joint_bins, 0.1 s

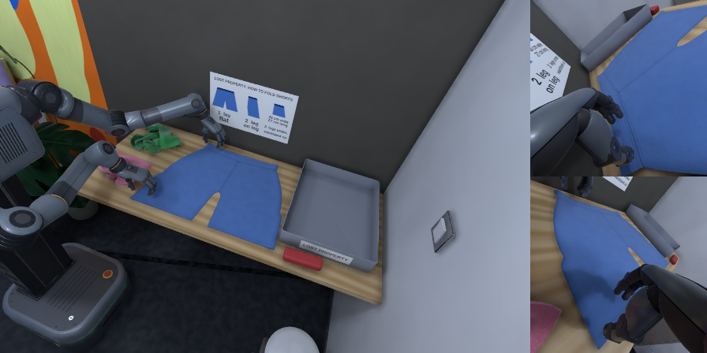R joints 62 -5 -91 91 21 -82 90, 344 283 55, -1 0 -100, 90 44 -1, 52, tips 16 13 123, 27 81 125, 6 81 125, -16 81 121. L joints 10 41 40 69 48 -76 -41, 458 688 58, 0 -1 -100, -100 -2 0, 52, tips 17 -13 123, 27 -81 125, 6 -81 125, -16 -82 121. Torso joints 671. Base. Camera 979 -349 954, -15 71 -69, 93 33 14

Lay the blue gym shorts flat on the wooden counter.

130 128 125 127 129 131 131 139 128 128 128 128 128 128 128 128 128 128 128 128 128 127 128 126 128 130 126 137 128 128 128 128 128 128 128 128 128 128 128 128 128 128 128 128
